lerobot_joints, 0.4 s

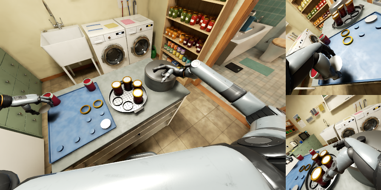R joints 20 62 -23 98 122 -42 11, 586 -186 203, -16 89 -42, 98 18 0, 96, tips 17 -13 122, 29 106 123, 6 107 125, -13 40 67. L joints 56 95 -83 73 151 -54 -84, 490 549 122, -1 -1 -100, -66 75 0, 60, tips 19 -8 124, 27 -85 125, 6 -85 125, -13 -40 67. Torso joints 738. Camera 122 -11 643, 58 -9 -81, -15 -99 0
{"right_j1.pos": 20.4, "right_j2.pos": 62.5, "right_j3.pos": -22.9, "right_j4.pos": 98.3, "right_j5.pos": 122.2, "right_j6.pos": -42.0, "right_j7.pos": 11.5, "right_grip.pos": 100, "right_thumb_x.pos": 17.1, "right_thumb_y.pos": -13.1, "right_thumb_z.pos": 121.8, "right_index_x.pos": 29.1, "right_index_y.pos": 106.0, "right_index_z.pos": 123.5, "right_middle_x.pos": 5.6, "right_middle_y.pos": 107.0, "right_middle_z.pos": 124.7, "right_ring_x.pos": -13.1, "right_ring_y.pos": 40.3, "right_ring_z.pos": 66.6, "left_j1.pos": 55.8, "left_j2.pos": 95.0, "left_j3.pos": -83.1, "left_j4.pos": 73.4, "left_j5.pos": 151.1, "left_j6.pos": -54.3, "left_j7.pos": -83.6, "left_grip.pos": 63, "left_thumb_x.pos": 18.8, "left_thumb_y.pos": -8.2, "left_thumb_z.pos": 123.8, "left_index_x.pos": 27.0, "left_index_y.pos": -84.6, "left_index_z.pos": 124.7, "left_middle_x.pos": 5.6, "left_middle_y.pos": -84.9, "left_middle_z.pos": 124.9, "left_ring_x.pos": -13.1, "left_ring_y.pos": -40.1, "left_ring_z.pos": 66.8, "t1.pos": 737.9}

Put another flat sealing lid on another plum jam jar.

{"right_j1.pos": 20.4, "right_j2.pos": 62.5, "right_j3.pos": -22.9, "right_j4.pos": 98.3, "right_j5.pos": 122.2, "right_j6.pos": -42.0, "right_j7.pos": 11.4, "right_grip.pos": 100, "right_thumb_x.pos": 17.1, "right_thumb_y.pos": -12.5, "right_thumb_z.pos": 121.7, "right_index_x.pos": 29.2, "right_index_y.pos": 105.8, "right_index_z.pos": 123.8, "right_middle_x.pos": 5.6, "right_middle_y.pos": 106.7, "right_middle_z.pos": 124.5, "right_ring_x.pos": -13.2, "right_ring_y.pos": 40.3, "right_ring_z.pos": 66.5, "left_j1.pos": 62.7, "left_j2.pos": 82.3, "left_j3.pos": -84.5, "left_j4.pos": 54.7, "left_j5.pos": 143.2, "left_j6.pos": -48.1, "left_j7.pos": -60.9, "left_grip.pos": 47, "left_thumb_x.pos": 18.6, "left_thumb_y.pos": -11.7, "left_thumb_z.pos": 123.8, "left_index_x.pos": 27.1, "left_index_y.pos": -82.6, "left_index_z.pos": 124.8, "left_middle_x.pos": 5.6, "left_middle_y.pos": -82.4, "left_middle_z.pos": 124.7, "left_ring_x.pos": -13.1, "left_ring_y.pos": -40.0, "left_ring_z.pos": 66.9, "t1.pos": 737.8}
